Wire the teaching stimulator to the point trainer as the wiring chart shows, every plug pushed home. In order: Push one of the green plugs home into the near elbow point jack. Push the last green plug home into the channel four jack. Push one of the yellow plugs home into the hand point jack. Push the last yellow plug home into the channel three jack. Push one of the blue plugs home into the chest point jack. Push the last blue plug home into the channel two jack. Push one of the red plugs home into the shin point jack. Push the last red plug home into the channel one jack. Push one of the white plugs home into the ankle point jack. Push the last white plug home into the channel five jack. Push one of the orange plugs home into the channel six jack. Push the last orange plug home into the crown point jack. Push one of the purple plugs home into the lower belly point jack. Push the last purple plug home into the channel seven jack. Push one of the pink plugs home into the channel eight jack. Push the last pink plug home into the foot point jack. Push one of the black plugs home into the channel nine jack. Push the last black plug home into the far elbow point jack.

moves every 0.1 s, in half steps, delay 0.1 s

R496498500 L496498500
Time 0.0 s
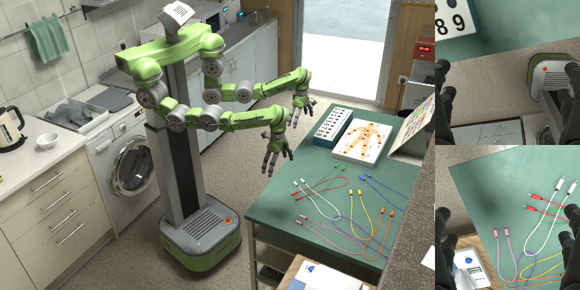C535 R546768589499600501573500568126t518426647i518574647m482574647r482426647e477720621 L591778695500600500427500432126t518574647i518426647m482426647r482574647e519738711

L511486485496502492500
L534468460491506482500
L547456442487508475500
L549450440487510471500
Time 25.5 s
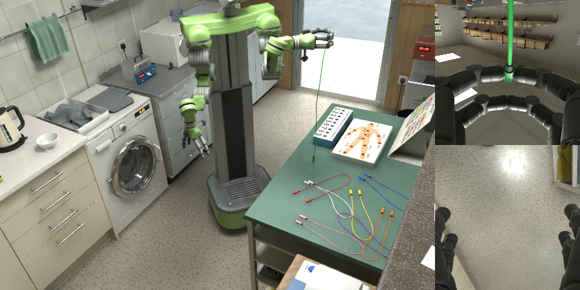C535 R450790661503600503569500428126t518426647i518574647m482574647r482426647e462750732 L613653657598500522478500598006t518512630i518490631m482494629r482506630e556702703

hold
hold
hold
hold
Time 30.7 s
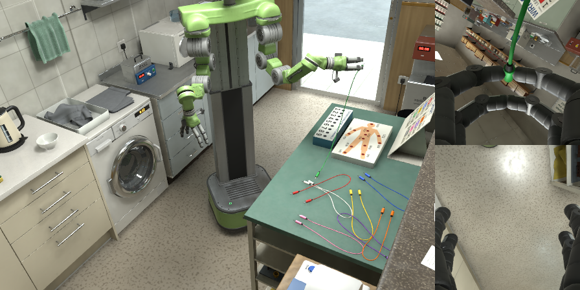C535 R450773661503600504569500428126t518426647i518574647m482574647r482426647e461732731 L662706687598520506484553583006t518512631i518490631m482494630r482506630e573736743

L521544517467502510500i500509494m500507496r500493496
L513528511480500507500m500506496r500494496
Li500508496m500505497r500495497
L498498502
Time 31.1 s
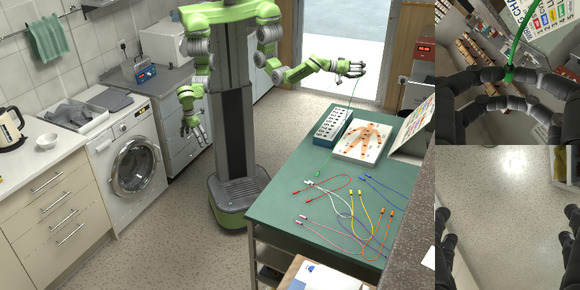C535 R450773661503600504569500428126t518426647i518574647m482574647r482426647e461732731 L665714689596527501481567572006t518512631i518490631m482494630r482506630e574738746

hold
Li500508495
hold
hold
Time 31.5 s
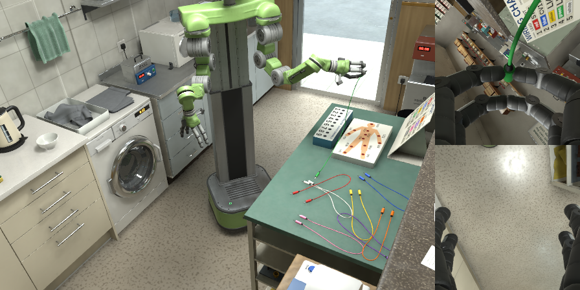C535 R450773660503600504569500428126t518426647i518574647m482574647r482426647e461732731 L665714689596527501481567572006t518512631i518490631m482494630r482506630e574738746

L498498504
hold
hold
hold
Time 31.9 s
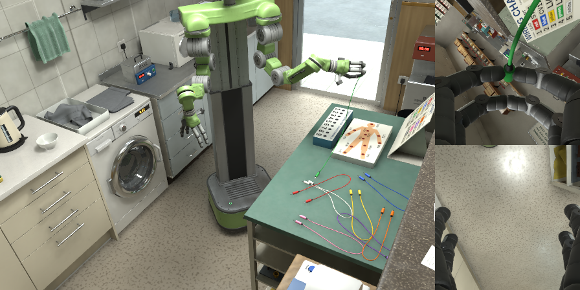C535 R450773661503600504569500428126t518426647i518574647m482574647r482426647e461732731 L665714690596527501481566572006t518512631i518490631m482494630r482506630e574738747

L508520508484500505500e497494518
L519544515469500510500
L523554519465500512500m500506497r500494497
L521556519465498514500t501494497i500510494m500508496r500492496
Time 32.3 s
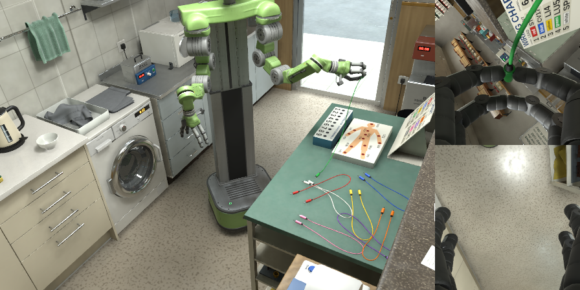C535 R450773661503600504569500428126t518426647i518574647m482574647r482426647e461732732 L668722692594533496476577559006t518512631i518490631m482494630r482506630e573738751

L519556519465498514500t501495497i499508495m500506496r500494496
L517558517465498514500
L515558517465496516500t500494497i499510494m500508495r500492495
L515556519465496516500t500493496i499511493m500509494r500491494
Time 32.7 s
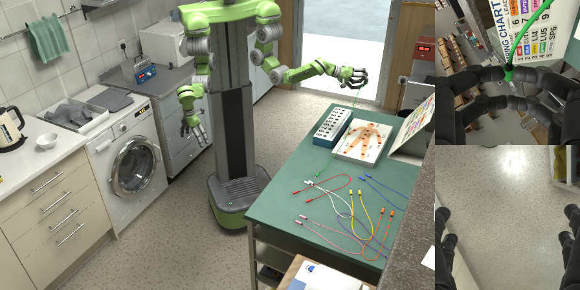C535 R450773661503600504569500428126t518426647i518574647m482574647r482426647e461732731 L672734694591540489467586540006t519512631i518490631m482494630r482506630e572742757

L515558519467496516500t499492495i500513492m500511493r500489493
L513560519469494516500t500491495i500514491m500512493r500488493
L511558519469494518500t500492495i500513492m500510493r500489493
L511560517469494518500t500493496i500511493m500509495r500491495
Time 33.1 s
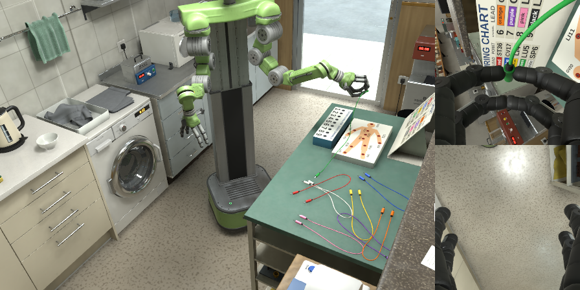C535 R450773661503600504569500428126t518426647i518574647m482574647r482426647e461732731 L675747698586548482454587516006t519512631i518490631m482494630r482506630e571744761

L509558516469492518500t500496498i500507496m500505497r500495497
L507558516469492520500t500495497i500508495m500506496r500494496
L505558516471492521500
L505556518471490521500
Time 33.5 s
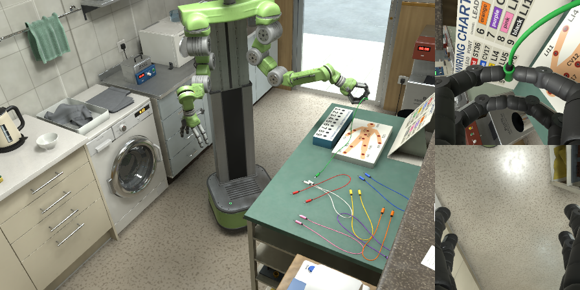C535 R450773661503600504569500428126t518426647i518574647m482574647r482426647e461732731 L677761701579556475441580493006t519512631i518490631m482494629r482506630e570746764

L505554516471490523500m500505497r500495497
L503556516471490523500
L501554516473488523500
L499552516475488523500
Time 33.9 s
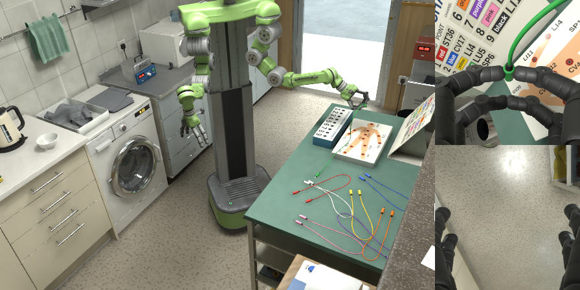C535 R450773661503600504569500428126t518426647i518574647m482574647r482426647e461732731 L678774704571562468430565471006t519512631i518490631m482494629r482506629e570748766

L497550514475488523500
L495548514475488525500
L495546514475486525500
L495546514477486525500
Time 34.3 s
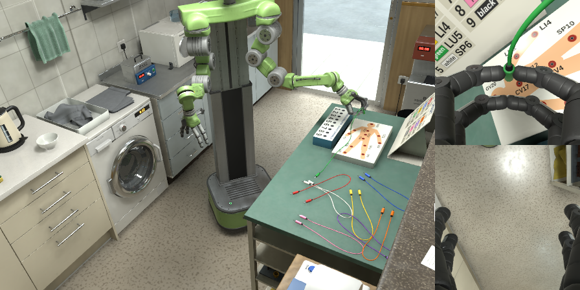C535 R450773661503600504569500428126t518426647i518574647m482574647r482426647e461732731 L677786706561569461423541451006t519512631i518490631m482494629r482506629e571748766

L493544512477486525500
L491540512479486525500
L489538511479486527500
L490536509481486527500
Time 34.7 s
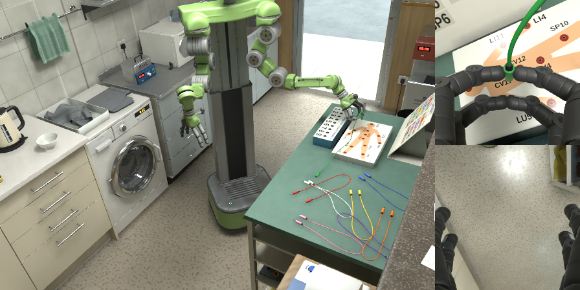C535 R450773661503600504569500428126t518426647i518574647m482574647r482426647e461732731 L676795708553573456423519439006t519512631i518490631m482494629r482506629e572749767

L487538511485488523500
L485538511489492515500
L490524507494496508500
hold
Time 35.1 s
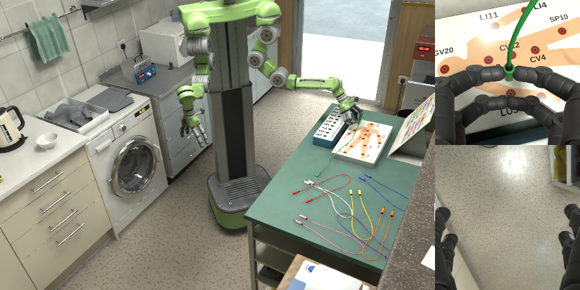C535 R450773661503600504569500428126t518426647i518574647m482574647r482426647e461732731 L673804710545575452427501432006t519512631i518490631m482494629r482506629e573750767

hold
L500498502500500500500
hold
Lt500496498i500507496
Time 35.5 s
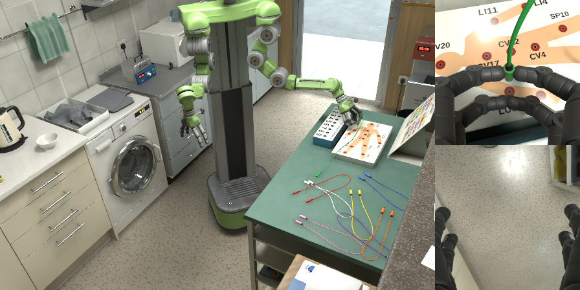C535 R450773661503600504569500428126t518426647i518574647m482574647r482426647e461732731 L673804710545575452427500432006t519512631i518490631m482494629r482506629e573749767

L494506506t500497498i500506497m500504498r500496498
L488516509i500505498m500503499r500497499
L487524511500500502500t500498499i500504498m500502499r500498499
L490526509
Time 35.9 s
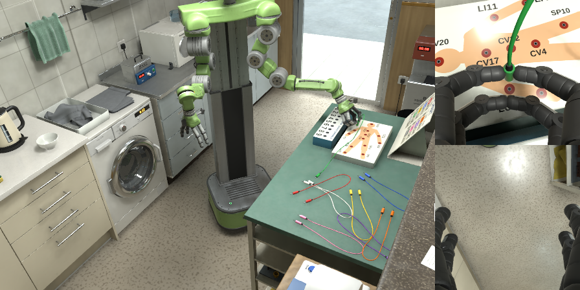C535 R450773661503600504569500428126t518426647i518574647m482574647r482426647e461732731 L672806711545575452427500432006t519512631i518490631m482494630r482506630e572750768

L494518506i501503498m500502499r500498499
hold
Li501503498
Li501504498
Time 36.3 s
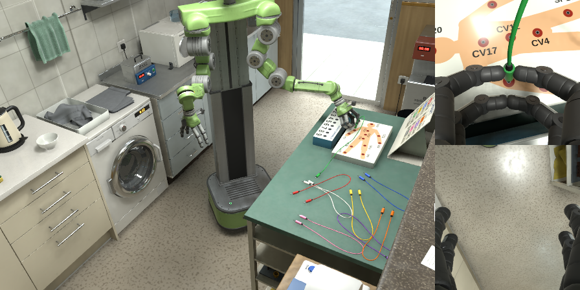C535 R450773661503600504569500428126t518426647i518574647m482574647r482426647e461732731 L671810712544576452427500432007t519513631i518490631m482494630r482506630e571751768

Li501504498
hold
hold
hold
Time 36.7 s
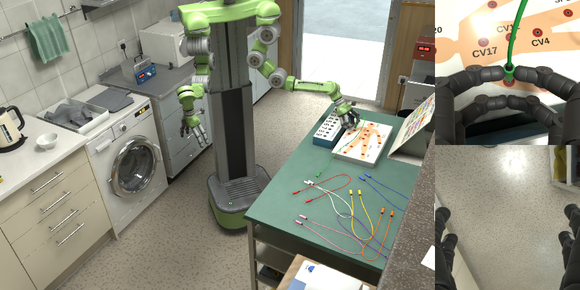C535 R450773661503600504569500428126t518426647i518574647m482574647r482426647e461732731 L671809712544576452427500432007t519513631i518490631m482494630r482506630e571751768

L500502500
L500506500
L498508500
L498508502500500500500
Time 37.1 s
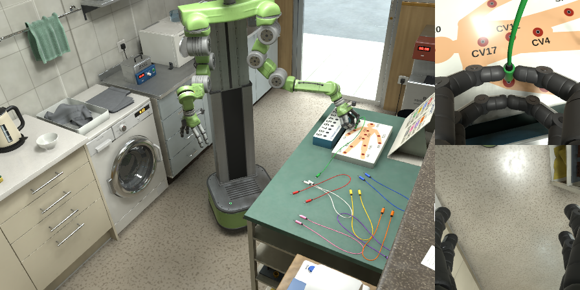C535 R450773661503600504569500428126t518426647i518574647m482574647r482426647e461732731 L671811712544576452427500432007t519513631i518490631m482494630r482506630e571751768

L496504504506500504500
L494502506511500511500
L494500506515500515500
L494500506515500515500
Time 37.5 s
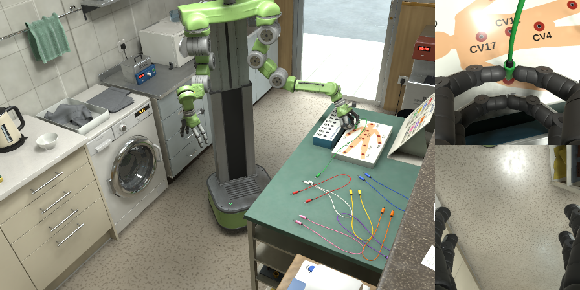C535 R450773661503600504569500428126t518426647i518574647m482574647r482426647e461732731 L670812713540580457427500432006t519512631i518490630m482494630r482506630e574750767

Li501503499
L498498504
Li501503499
Li501503498
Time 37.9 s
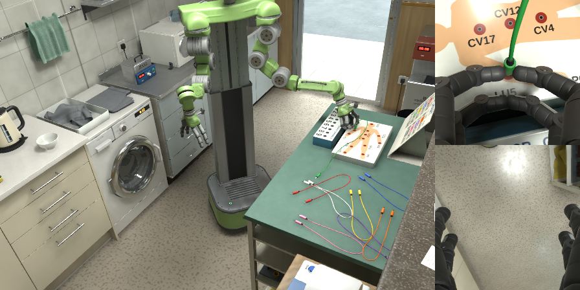C535 R450773661503600504569500428126t518426647i518574647m482574647r482426647e461732731 L669812713536585461427500432006t519512631i518490631m482494630r482506630e575749766

Li501503498
Li501503498
L500500500i501503498
L500500498i501503498
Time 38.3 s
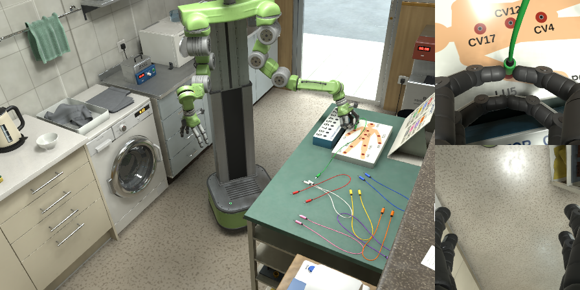C535 R450773661503600504569500428126t518426647i518574647m482574647r482426647e461732731 L669812713536585461427500432006t519512631i518490631m482494630r482506630e576749766

Li501503498
Li502503499
Li502503499
Li502503499
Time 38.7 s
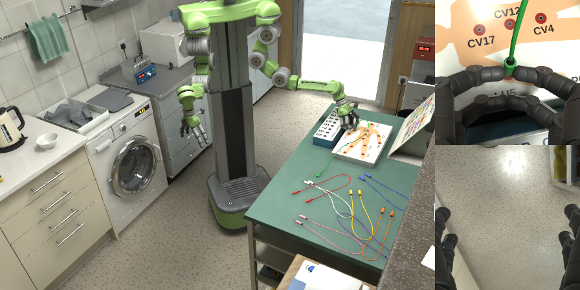C535 R450773661503600504569500428126t518426647i518574647m482574647r482426647e461732731 L669812713536585461427500432006t519512631i518490631m482494630r482506630e576749766

Li502503499
L498498504i502503499
L496498506i502503499
L496498506i502503498
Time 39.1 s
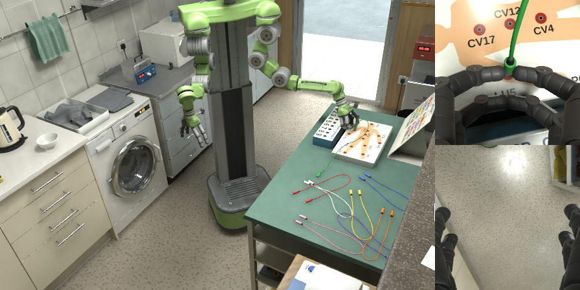C535 R450773661503600504569500428126t518426647i518574647m482574647r482426647e461732731 L669812713536585461427500432006t519512631i518490631m482494630r482506630e575749766

L496498506t499497499i502504498m500503499r500497499
Li502504498
L498498504i502504498
Li502504498
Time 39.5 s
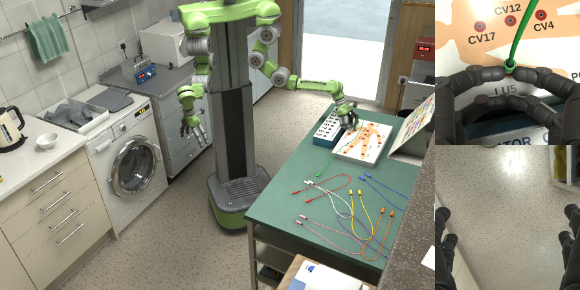C535 R450773661503600504569500428126t518426647i518574647m482574647r482426647e461732731 L669812714536585461427500432006t518512631i518490631m482494630r482506630e575749766

Li502504498
Li502504498
L500500500502500500500t501497498i502505497m500504498r500496498
L500502500504500504500t501495497i502508495m500507496r500493496
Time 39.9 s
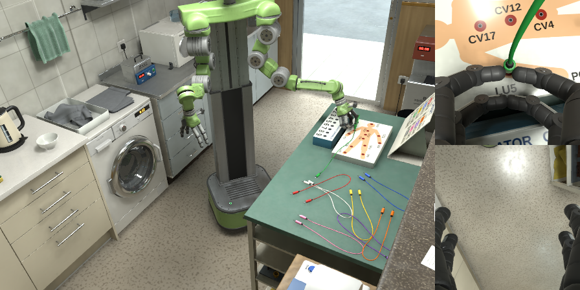C535 R450773661503600504569500428126t518426647i518574647m482574647r482426647e461732731 L669812714536585461427500432006t518512631i518490631m482494630r482506630e575749766

L498504502508500508500t500492495i502512493m500510494r500490494
L498506502510500508500i502512493
L498508502510500508500i502513492m500511493r500489493
L498510504509500510500t500490494i502515491m500513492r500487492
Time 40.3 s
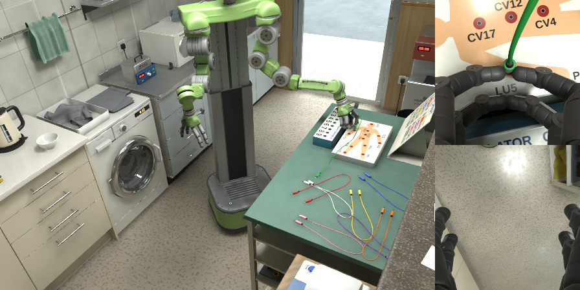C535 R450773661503600504569500428126t518426647i518574647m482574647r482426647e461732731 L669812714532588466427500432006t518512631i518490631m482494630r482506630e578747764

L498512504509500510500t500488493i501517490m500515490r500485490
L498508502508500506500t500487491i501519487m500517488r500483488
Lt500486490i501521486m500519486r500481486
Lt501484489i501523484m500521484r500479484
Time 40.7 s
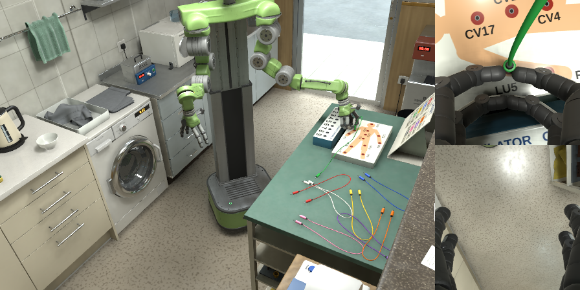C535 R450773661503600504569500428126t518426647i518574647m482574647r482426647e461732731 L668813714528592471427501432006t518512631i518490631m482494630r482506630e581746763

Li501523484
Li501523484
Lt500488492i501518489m500516489r500483489
L498504504t500496497i500507497m500506497r500494497
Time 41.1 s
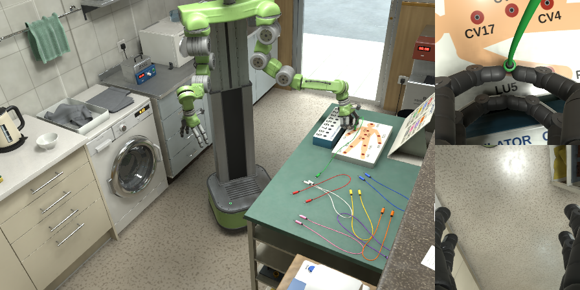C535 R450773661503600504569500428126t518426647i518574647m482574647r482426647e461732731 L668813714528592471427501432006t519512631i518490630m482494630r482506630e581746763

L498498502500500502500t500500499i500499500m500499500r500501500
L500488498508500508500t500501500
L504478494515500515500t500502500i500497500m500498500r500502500
L506470492517500517500t499503500i500497500m500498500r500502500
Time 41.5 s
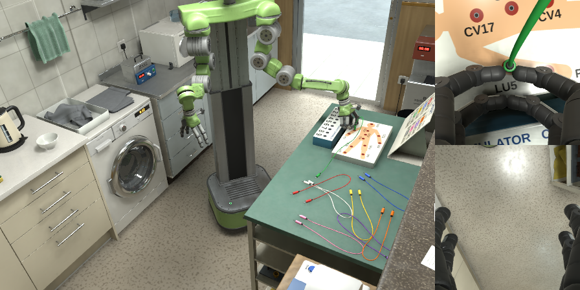C535 R450773661503600504569500428126t518426647i518574647m482574647r482426647e461732731 L668812714524594475427500432007t519513631i518489631m482493630r482507630e585744761

L504470494517500517500t500506500i500494500m500493500r500507500
L502480498511500511500i500494500m500492500r500508500
L500492500t500501500i500497500
hold
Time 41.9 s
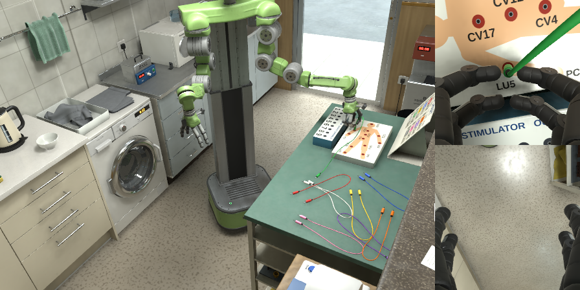C535 R450773660503600504569500428126t518426647i518574647m482574647r482426647e462732731 L669808713514598485427500432019t518518631i518483631m482486630r482514630e591739757

Lt500494499i500503499m500503500r500497500
Lt500493499i500505499m500505500r500495500
Li500505500
Lt500497500i500505500m500503500r500497500
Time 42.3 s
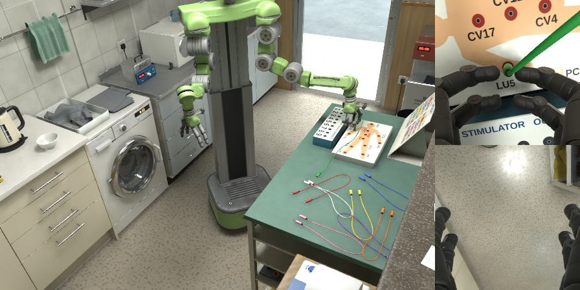C535 R450773661503600503569500428126t518426647i518574647m482574647r482426647e461732731 L669807713514598485427500432010t518512630i518486630m482488630r482512630e591739757

Lt500500499i500502499m500502499r500498499
Lt500496497i500507495m500508495r500492495
L498500502t500501500i500501500m500501500r500499500
L498510502t500498499i500505498m500505498r500495498
